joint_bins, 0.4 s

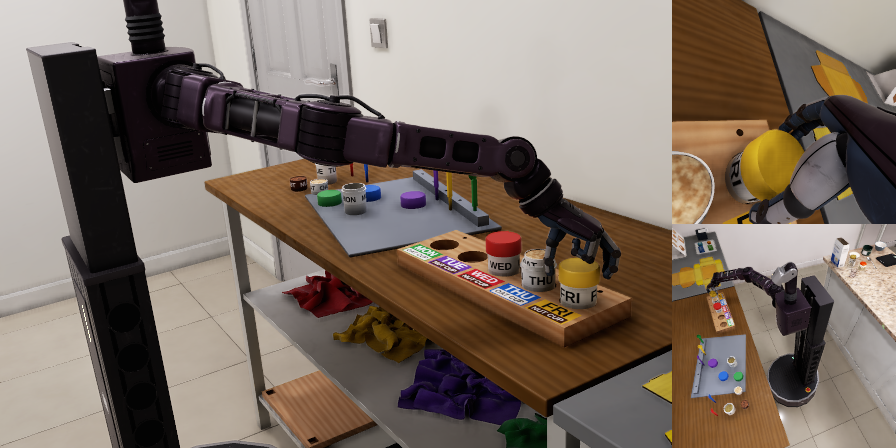R joints 71 73 -86 48 -103 42 -152, 478 -648 85, 0 -2 -100, 72 -69 1, 68, tips 11 -1 104, 20 79 105, 5 79 105, -9 36 48, -18 35 44. Torso joints 699. Base. Camera -275 -1372 549, 42 84 -34, 88 -47 -9

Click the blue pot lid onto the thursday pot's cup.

141 149 128 198 91 153 174 241 128 129 128 128 128 128 128 127 128 128 127 131 129 127 130 128 128 128 128
